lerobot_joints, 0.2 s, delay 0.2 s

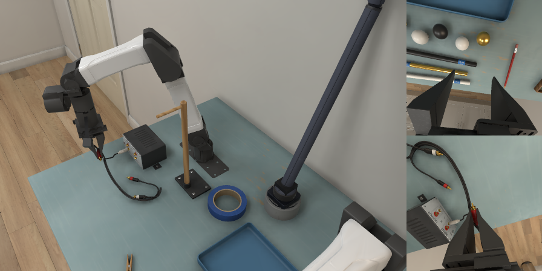R joints -29 16 93 74 86 73, 364 -412 93, -1 8 -100, 98 -21 -3, 10. L joints 1 21 81 75 89 -1, 398 292 112, 5 -3 -100, 4 100 -2, 75. Camera 559 381 831, -44 -61 -66, -81 59 0
{"right_j1.pos": -29.5, "right_j2.pos": 16.4, "right_j3.pos": 93.0, "right_j4.pos": 73.6, "right_j5.pos": 86.4, "right_j6.pos": 72.7, "right_grip.pos": 13, "left_j1.pos": 0.9, "left_j2.pos": 21.4, "left_j3.pos": 80.5, "left_j4.pos": 74.9, "left_j5.pos": 88.6, "left_j6.pos": -1.1, "left_grip.pos": 100}

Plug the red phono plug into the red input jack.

{"right_j1.pos": -29.4, "right_j2.pos": 16.6, "right_j3.pos": 92.9, "right_j4.pos": 74.8, "right_j5.pos": 86.8, "right_j6.pos": 71.0, "right_grip.pos": 0, "left_j1.pos": 0.9, "left_j2.pos": 21.4, "left_j3.pos": 80.5, "left_j4.pos": 74.9, "left_j5.pos": 88.6, "left_j6.pos": -1.1, "left_grip.pos": 100}
